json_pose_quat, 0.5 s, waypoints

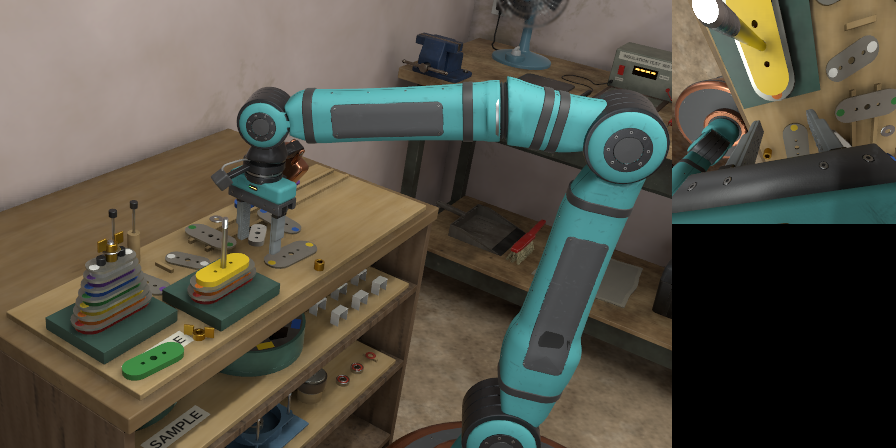R 470 253 90, 0 0 -100, 100 7 0, 61. Camera -363 1136 772, 53 -71 -47, -76 -64 10
{"arm": {"position": [0.470, 0.253, 0.090], "rotation": [0.003, -0.680, -0.733, 0.000], "gripper": 0.061}}

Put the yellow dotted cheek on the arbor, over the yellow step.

{"arm": {"position": [0.482, 0.118, 0.052], "rotation": [0.000, -0.703, -0.711, -0.001]}}
